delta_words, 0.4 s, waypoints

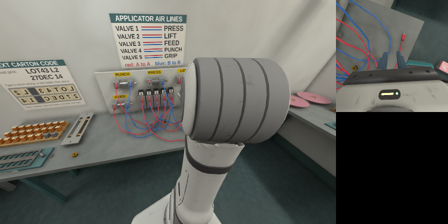R 165 438 525, 35 88 33, 63 3 -77, 25. Base. Head -29 37. Camera 601, 0 60 80, 100 0 0

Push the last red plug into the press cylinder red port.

R right 88 down 41 away 12 tipnear 1 cw 15 tipright 2 B500500500
